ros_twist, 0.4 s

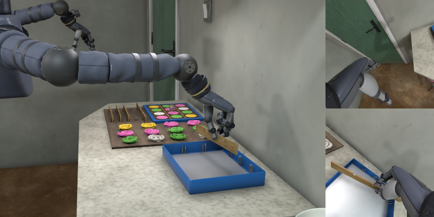R 622 -519 101, 0 -4 -100, 100 -8 0, 0, tips 15 39 124, 24 52 126, 6 54 125, -10 43 56, -22 42 51. L 380 479 265, 0 0 -100, -88 -48 0, 96, tips 15 12 123, 21 -106 124, 4 -106 125, -13 -107 122, -28 -104 102. Base. Camera 148 -1454 436, 31 92 -24, 95 -32 0

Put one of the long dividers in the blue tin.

right_twist: {linear: {x: 0.007, y: -0.049, z: -0.045}, angular: {x: -0.02, y: -0.01, z: 0.02}}
right_gripper: {position: 0.000}
right_thumb: {thumb_x: 0.000, thumb_y: 0.000, thumb_z: 0.000}
right_index: {index_x: 0.000, index_y: 0.000, index_z: 0.000}
right_middle: {middle_x: 0.000, middle_y: 0.000, middle_z: 0.000}
right_ring: {ring_x: 0.000, ring_y: 0.000, ring_z: 0.000}
right_little: {little_x: 0.000, little_y: 0.000, little_z: 0.000}
left_twist: {linear: {x: 0.000, y: 0.000, z: 0.000}, angular: {x: 0.00, y: 0.00, z: 0.00}}
left_gripper: {position: 0.096}
left_thumb: {thumb_x: 0.000, thumb_y: 0.000, thumb_z: 0.000}
left_index: {index_x: 0.000, index_y: 0.000, index_z: 0.000}
left_middle: {middle_x: 0.000, middle_y: 0.000, middle_z: 0.000}
left_ring: {ring_x: 0.000, ring_y: 0.000, ring_z: 0.000}
left_little: {little_x: 0.000, little_y: 0.000, little_z: 0.000}
cmd_vel: {linear: {x: 0.000, y: 0.000}, angular: {z: 0.000}}
